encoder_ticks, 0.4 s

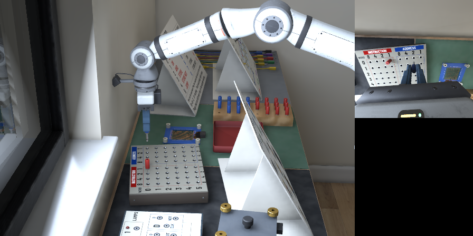R joints 14 65 50 0 65 -15, 771 -174 135, 0 0 -100, 3 -100 0, 12. Torso joints 512. Base. Camera 703 1344 880, -1 -90 -43, -100 2 0
2205,2785,2612,2048,2793,1872,12,512,0,0,2048

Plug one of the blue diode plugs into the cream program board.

2205,2811,2612,2047,2767,1872,0,512,0,0,2048
